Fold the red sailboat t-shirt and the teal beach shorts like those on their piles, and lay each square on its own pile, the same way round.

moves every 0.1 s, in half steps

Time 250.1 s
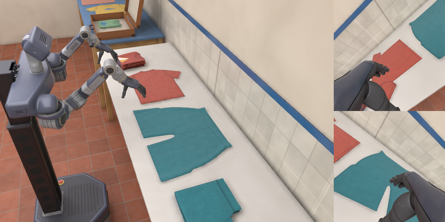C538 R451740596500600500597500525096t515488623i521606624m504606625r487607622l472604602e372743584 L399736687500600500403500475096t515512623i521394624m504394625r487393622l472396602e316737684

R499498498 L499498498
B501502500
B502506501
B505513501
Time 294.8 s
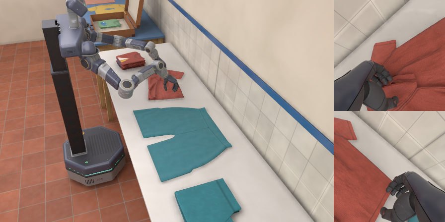C538 R505790687493600498594508532036t515521624i521573625m504573625r487573622l472575610e437743616 L485797756482598494407481468037t514479624i521427625m504427625r487426622l472425610e402747791

R512508508502500494500 L539486517504500487500
R514506509502500494500 L540488520504500487500e513484494
R515506507502500494500 L542492520504500489500
R513506506502500494500i500499500 L544494521504500489500
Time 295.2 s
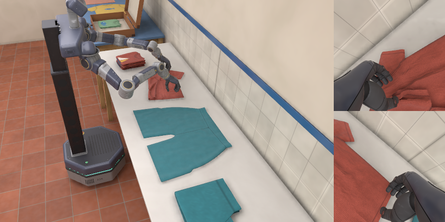C538 R509792688497600499595504532036t515521624i521573625m504572625r487573622l472575610e438745617 L495795760491600497406490468037t514479624i521427625m504427625r487426622l472425610e404744790

R510506508502500494500 L544494521504500489500
R510506508502500494500 L540496520504500489500
R510506508 L536496518501500490500
R509504505501500496500 L532496517501500490500
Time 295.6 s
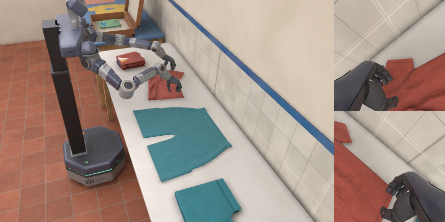C538 R512794690500600500595500532035t515521624i521572625m504572625r487573622l472575610e438746619 L505794764498600499405498468037t514479624i521427625m504427625r487426622l472425610e407743786

R507502504501500496500 L527498513503500492500
L514498509
R499500502 L501498503501500498500
hold
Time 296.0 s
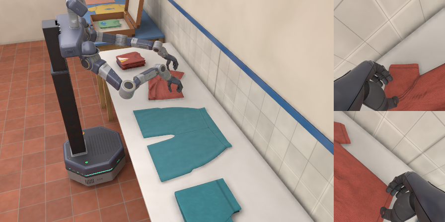C538 R513794690501600501595499532035t515521624i521572625m504572625r487573622l472575610e438747619 L509794766501600501405501468037t514479624i521427625m504427625r487426622l472425610e408742784

hold
hold
hold
R481498500t500504500i500496500m500495500r500495500l501496500e498496493 L491498497499500502500t501495500i500504500m500505500r500505500l500504500
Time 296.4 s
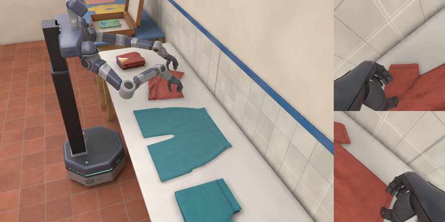C538 R513795690501600501595498532035t515521624i521572625m504572625r487573622l472575610e438747620 L509794766501600501405502468036t515479624i521427625m504427625r487427622l472425610e408742784

R466498499 L485498495498500506500
R457498496t500504500i500496500m500495500r500495500l500496500 L480498496497500508500t500499500i500502500m500501500l500504500
R451500496t500503500i500496500m500496500r500496500l500495500 L478498495497500509500t500495499i500502500m500501500
R446502499t500503500 L475498492496500511500t500499500
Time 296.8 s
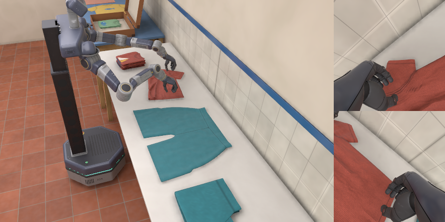C538 R503795690502600501595498532024t516526624i521566625m504565625r487566622l472569610e434748615 L505794765495600499406495468027t515473624i521431625m504431625r487431622l472430610e408742785

R442502497t499500500i501500500m500499500e480510483 L475498492496500511500t500496499m500502499
R440500497499500502500t500507498i500497499m500498499e479506480 L475498492496500511500t500501500m500501500
R440500497t500502500i500499500m499500500e479510482 L473498491496500511500
R440500497t500505499i500497499m500498499e478512484 L473498493494500511500
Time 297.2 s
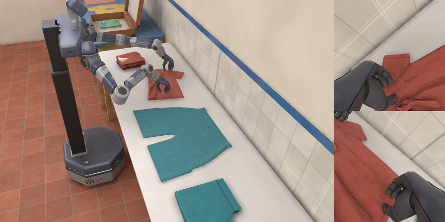C538 R492795689501600501595499532018t515530623i521564625m504564625r487565622l473567610e429751611 L500794763487599496406487468026t515473624i521432625m504432625r487431622l472430610e408742785

R442502497t501511497i500494498m500497499e479512487 L475500494494500513500
R446500499t500498501i500502501m500501501e480510489 L477500494496500511500
R450500498499500502500t500501500i500501500m500500501e482510490 L477498492497500509500
R454500497t499493502i500504501m500502501e486508491 L478500495497500509500
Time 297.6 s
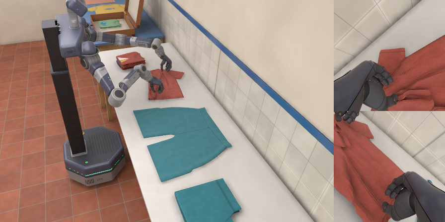C538 R479795688501600500595499532015t515533623i521563624m504563625r487565622l473567610e424754607 L495794761478597492408477468026t515474624i521432625m504432625r487431622l472430610e407742786

R462502500 L484500497497500508500
R479500499 L490498499
hold
hold
hold
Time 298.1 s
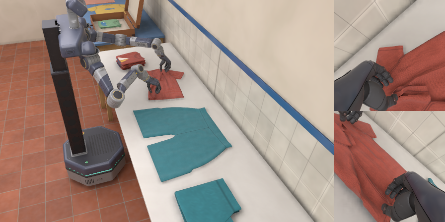C538 R476796688500600500595500532020t515529624i521565625m504564625r487565622l473567610e422755606 L493794761476597492409474469026t515474624i521432625m504432625r487431622l472430610e407742786

R496502501 L496502501501500498500e499496504
R494506500 L494506498502500494500
R494508500 L494510500503500491500
R496510499501500498500 L494512500503500491500
